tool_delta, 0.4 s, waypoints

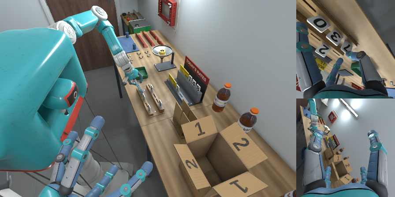R -73 258 122, 39 7 92, 92 -2 -39, 126, tips 0 -73 123, 72 0 123, 0 72 123, -72 0 123. L -75 693 789, 35 93 12, -87 37 -32, 14, tips 0 10 123, 96 0 108, 0 -18 123, -96 0 108. Base. Camera 779, -1 73 69, 100 1 0

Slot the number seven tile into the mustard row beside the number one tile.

R500500500 L501510531501500500501i503500497m500500500r497500497 B500500500
